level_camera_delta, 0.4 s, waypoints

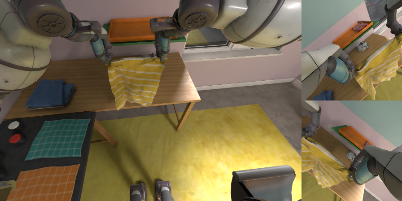R 47 285 434, -2 100 7, -27 -7 96, 0, tips 21 53 151, 28 70 154, 6 67 153. L -188 288 415, 1 100 7, -8 7 -99, 0, tips 23 -55 150, 29 -75 154, 6 -71 153. Base. Head -6 54. Camera 748, 0 81 58, 100 0 0

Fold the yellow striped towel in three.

R496508477487499497500t504522490i501482493m500493497 L501536475487498501500t502482492i499519492m500506497 B500500500 E500500
